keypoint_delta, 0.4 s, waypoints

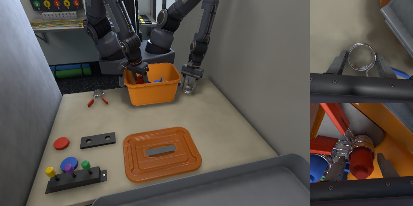R -70 476 753, 15 98 15, -80 3 60, 65. L 194 527 769, -14 97 -21, -83 0 55, 59. Base. Camera 557, 1 64 77, 100 -1 0

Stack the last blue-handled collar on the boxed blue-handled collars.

R490417499503499501502500500 L500410500505499497495499504
